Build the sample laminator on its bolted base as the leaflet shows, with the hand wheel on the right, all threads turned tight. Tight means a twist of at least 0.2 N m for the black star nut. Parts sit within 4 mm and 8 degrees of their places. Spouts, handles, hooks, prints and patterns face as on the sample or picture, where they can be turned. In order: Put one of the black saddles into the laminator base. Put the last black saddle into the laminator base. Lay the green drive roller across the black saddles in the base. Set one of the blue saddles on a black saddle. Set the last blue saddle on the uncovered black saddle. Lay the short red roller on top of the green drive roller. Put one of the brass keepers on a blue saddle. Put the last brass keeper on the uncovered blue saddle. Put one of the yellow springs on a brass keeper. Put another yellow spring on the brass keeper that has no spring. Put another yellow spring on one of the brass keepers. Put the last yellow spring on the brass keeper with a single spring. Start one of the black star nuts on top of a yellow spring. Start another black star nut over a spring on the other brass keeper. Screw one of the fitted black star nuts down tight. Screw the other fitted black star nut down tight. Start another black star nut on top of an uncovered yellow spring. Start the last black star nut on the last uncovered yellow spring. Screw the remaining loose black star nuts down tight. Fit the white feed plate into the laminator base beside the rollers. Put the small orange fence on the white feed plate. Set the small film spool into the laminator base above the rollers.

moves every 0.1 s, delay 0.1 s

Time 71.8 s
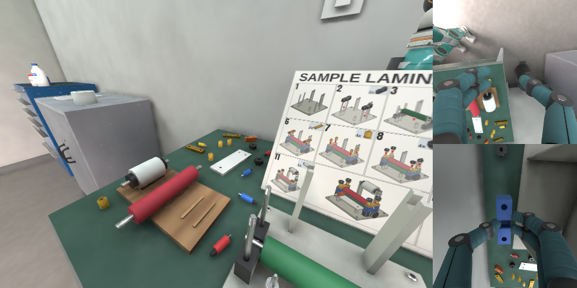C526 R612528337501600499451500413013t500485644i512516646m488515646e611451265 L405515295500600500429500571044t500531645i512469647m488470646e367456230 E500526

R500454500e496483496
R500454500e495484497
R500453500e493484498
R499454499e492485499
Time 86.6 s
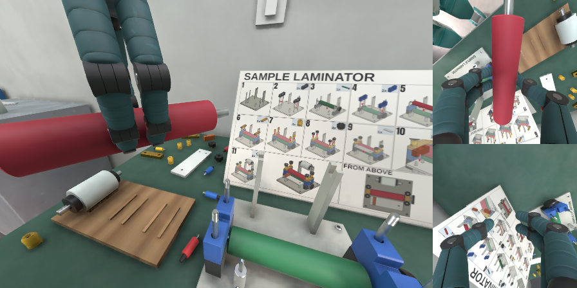C526 R598503295500600500429500429034t500474645i512525647m488525647e630438228 L482515282500600500443500582031t500524645i512476646m488476646e408467279 E500526

B502523421
B502524419
B502524418
B502524418
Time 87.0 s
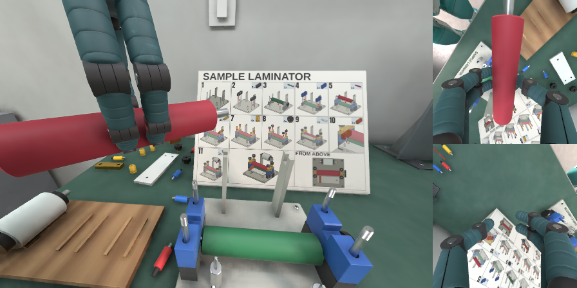C526 R598503295500600500429500429034t500474645i512525647m488525647e630438228 L482515282500600500443500582031t500524645i512476646m488476646e408467279 E500526

B502524419
B502523421
B502522423
B502522427
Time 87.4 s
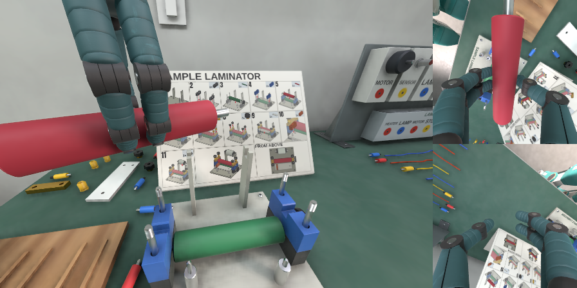C526 R598503295500600500429500429034t500474645i512525647m488525647e630438228 L482515282500600500443500582031t500524645i512476646m488476646e408467279 E500526

B502520431
B501519437
B501517442
B501515449
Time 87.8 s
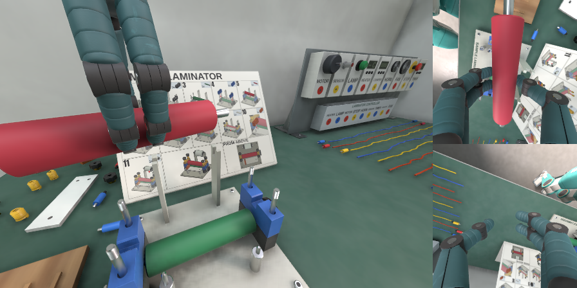C526 R598503295500600500429500429034t500474645i512525647m488525647e631438228 L482515282500600500443500582031t500524645i512476646m488476646e408467279 E500526

B501513456
B501511463
B500508471
B500506480
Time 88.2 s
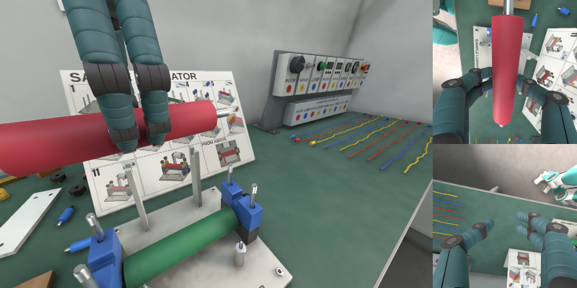C526 R598503295500600500429500429034t500474645i512525647m488525647e630438228 L482515282500600500443500582031t500524645i512476646m488476646e408467279 E500526

B500503488
hold
hold
hold
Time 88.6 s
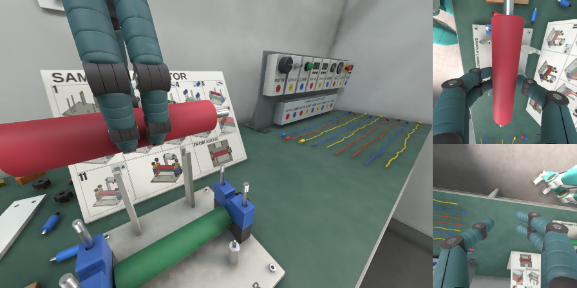C526 R598503295500600500429500429034t500474645i512525647m488525647e630438228 L482515282500600500443500582031t500524645i512476646m488476646e408467279 E500526

hold
L501505499
L503513499
L507525499
